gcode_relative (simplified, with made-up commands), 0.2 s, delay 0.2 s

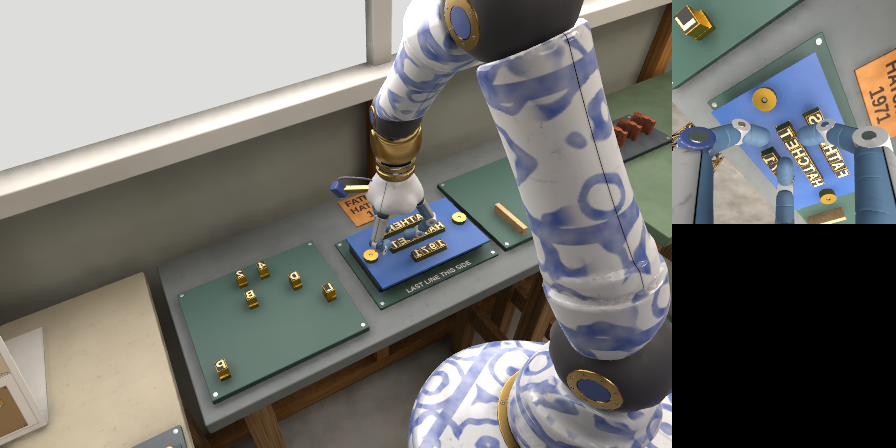R 413 -154 50, -1 0 -100, 11 -99 0, 32, tips 0 -24 132, 21 11 133, -20 13 133. Base. Camera 89 346 665, 49 -53 -69, -78 -63 -6

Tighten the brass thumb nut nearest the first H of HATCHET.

G91 G1 X-7.2 Y-17.2 Z-0.3 A0.3 B-0.5 C22.8 S32.6
